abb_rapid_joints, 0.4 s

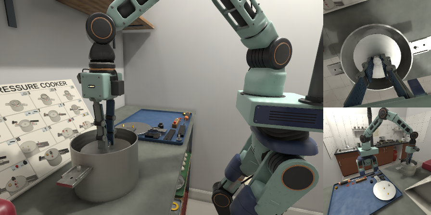R joints -34 45 3 85 -3 50 38, 491 338 926, 0 1 -100, 0 -100 -1, 22. Torso joints 402. Base. Camera 235 719 1124, 25 -94 -23, -97 -26 2
MoveAbsJ [-34.1,45.5,3.2,84.6,-2.7,49.7,37.9], vmax, fine, tool0;
g_MoveTo 22.3;
Set_torso [402.0];
Set_base [0.0,0.0,0.0];

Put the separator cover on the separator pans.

MoveAbsJ [-34.4,45.7,3.0,84.1,-2.9,50.4,38.1], vmax, fine, tool0;
g_MoveTo 36.5;
